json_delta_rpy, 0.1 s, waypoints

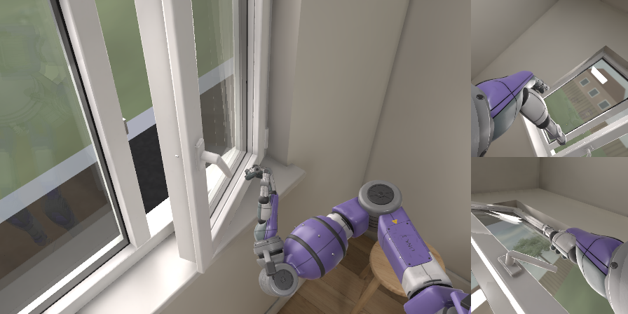R 416 -518 1329, 76 -52 40, -65 -65 40, 0, tips 64 96 80, 23 81 105, 5 85 111, -13 78 106. L 313 102 1527, 34 -94 -3, -94 -34 -2, 96, tips 15 12 123, 21 -106 124, 4 -106 125, -13 -107 122. Camera 442 152 2055, -3 -72 -70, -100 6 -2

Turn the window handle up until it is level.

{"right": {"position": {"x": 21.4, "y": -19.4, "z": 15.6}, "rotation": {"roll": -0.7, "pitch": -0.6, "yaw": 0.4}, "thumb": {"thumb_x": 0.4, "thumb_y": 0.3, "thumb_z": 0.2}, "index": {"index_x": -0.4, "index_y": 0.0, "index_z": 0.0}, "middle": {"middle_x": 0.0, "middle_y": -0.1, "middle_z": 0.0}}, "left": {"position": {"x": -0.1, "y": 0.0, "z": 0.1}}}
